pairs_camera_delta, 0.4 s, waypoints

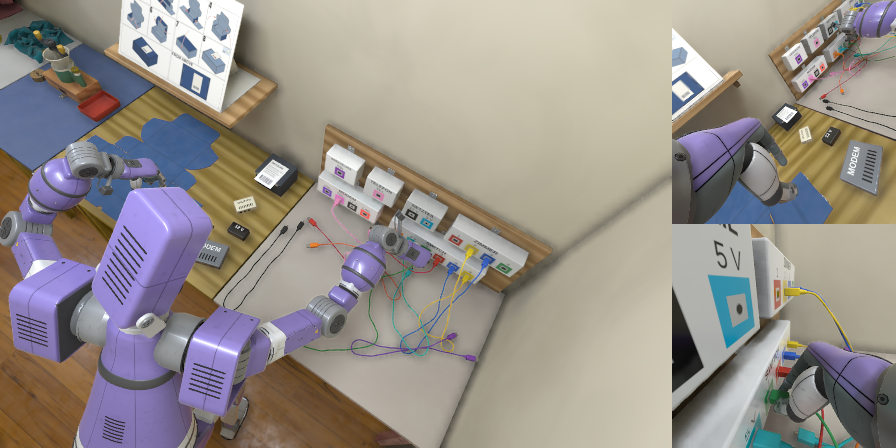R 292 100 1322, 30 9 95, 80 52 -30, 2, tips 14 35 124, 15 59 127, 6 45 62, -10 44 56. L -536 -99 1144, -9 50 86, -77 51 -38, 15, tips 15 -25 124, 15 -68 125, 6 -43 75, -10 -40 67. Base. Camera 1251, 10 -50 -86

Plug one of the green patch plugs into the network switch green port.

R: position x=+2 y=-7 z=+4 rotation rx=+0.4 ry=-0.1 rz=-0.5 grip=-2 thumb thumb_x=+7 thumb_y=+33 thumb_z=-15 index index_x=+8 index_y=-36 index_z=-19 middle middle_x=+0 middle_y=+0 middle_z=+0 ring ring_x=+0 ring_y=+0 ring_z=+0 | L: position x=+0 y=-1 z=+1 rotation rx=-0.1 ry=+0.0 rz=+0.0 grip=+1 thumb thumb_x=+0 thumb_y=+1 thumb_z=+0 index index_x=+1 index_y=+0 index_z=+0 middle middle_x=+0 middle_y=+0 middle_z=+0 ring ring_x=+0 ring_y=+0 ring_z=+0 | base forward=+0 left=+0 turn_left=+0.0
